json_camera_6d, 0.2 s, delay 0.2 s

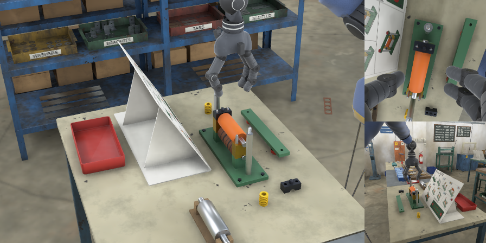R 144 -101 1667, 3 85 53, 88 -27 39, 64, tips 0 -44 177, 15 43 178, -15 43 178. Base. Camera 1034, -3 -84 -54
{"arm": {"position": [0.144, -0.101, 1.667], "rotation": [-0.471, -0.454, 0.756, 0.882, -0.269, 0.388], "gripper": 0.064, "thumb": [0.000, -0.044, 0.177], "index": [0.015, 0.043, 0.178], "middle": [-0.015, 0.043, 0.178]}, "base": [0.000, 0.000, 0.000]}

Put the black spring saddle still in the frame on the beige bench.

{"arm": {"position": [0.117, -0.087, 1.723], "rotation": [-0.519, -0.451, 0.726, 0.855, -0.296, 0.427], "gripper": 0.065, "thumb": [0.000, -0.044, 0.177], "index": [0.015, 0.042, 0.178], "middle": [-0.015, 0.042, 0.178]}, "base": [0.000, 0.000, 0.000]}
